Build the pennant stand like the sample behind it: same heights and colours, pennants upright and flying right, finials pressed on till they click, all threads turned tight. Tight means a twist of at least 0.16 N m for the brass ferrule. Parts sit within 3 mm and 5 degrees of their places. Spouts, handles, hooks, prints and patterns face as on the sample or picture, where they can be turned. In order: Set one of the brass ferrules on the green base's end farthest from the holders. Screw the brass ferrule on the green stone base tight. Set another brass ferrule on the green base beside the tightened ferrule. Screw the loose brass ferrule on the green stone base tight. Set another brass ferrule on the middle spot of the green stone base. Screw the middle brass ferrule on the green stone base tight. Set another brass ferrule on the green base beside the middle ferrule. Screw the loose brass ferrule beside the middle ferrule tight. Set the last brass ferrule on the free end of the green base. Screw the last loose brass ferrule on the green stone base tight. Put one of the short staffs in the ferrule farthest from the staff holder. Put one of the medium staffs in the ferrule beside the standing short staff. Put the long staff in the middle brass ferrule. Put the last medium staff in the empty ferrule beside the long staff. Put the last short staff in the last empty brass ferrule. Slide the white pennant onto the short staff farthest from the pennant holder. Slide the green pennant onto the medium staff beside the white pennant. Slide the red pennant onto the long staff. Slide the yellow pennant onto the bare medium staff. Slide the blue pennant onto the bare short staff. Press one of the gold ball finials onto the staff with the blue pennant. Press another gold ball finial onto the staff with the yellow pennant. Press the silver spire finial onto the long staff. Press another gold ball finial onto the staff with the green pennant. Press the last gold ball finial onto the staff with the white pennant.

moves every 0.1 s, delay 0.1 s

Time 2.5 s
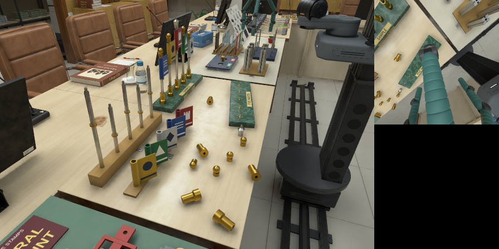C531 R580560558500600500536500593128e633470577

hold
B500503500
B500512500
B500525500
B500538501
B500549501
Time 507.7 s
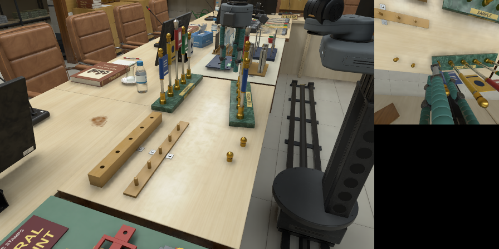C531 R540575470499600500447499585040e587474489

R496534453500497501500
R496533453500497501500
R496533453499496500500
R496534454499497500500
R496534455499497501500
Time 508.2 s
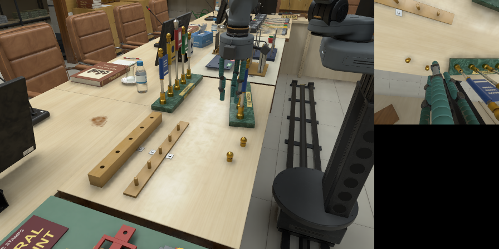C531 R538593445500600501442500582040e579490470

R496534454499497501500
R496533454499497501500
R496531458499497500500
R497524467
R497517477499498501500
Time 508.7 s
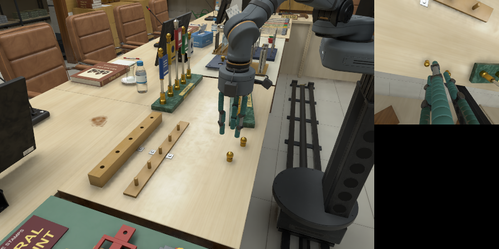C531 R537609424501600501439500579040e577508456

R498509487
R498504495
R498501499
hold
hold
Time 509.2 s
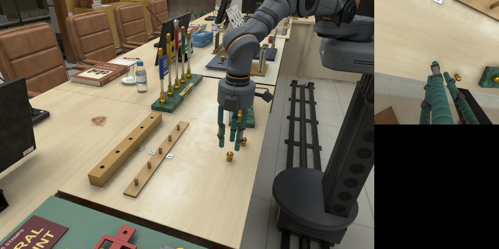C531 R536614418500600500437500578040e577516452

hold
R501504500
R502509500
R502516500
R501520500
R501521500
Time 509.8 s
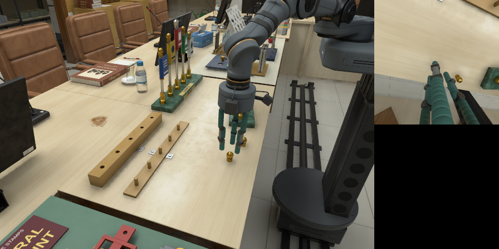C531 R536617418500600500437500578040e577518452

R500517500
R500512500
R500509500
hold
hold
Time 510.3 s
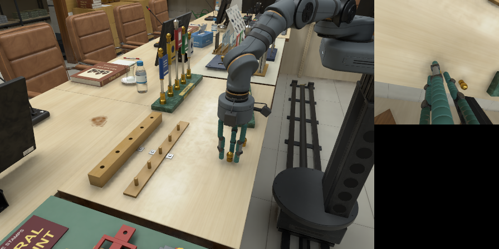C531 R537626418500600500437500578040e576524451

R500500500
R500500500500500500470
hold
hold
hold
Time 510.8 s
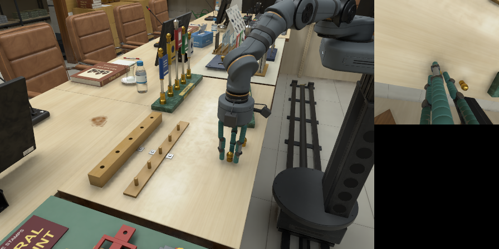C531 R537626418500600500437500578033e576524451

hold
hold
hold
hold
hold
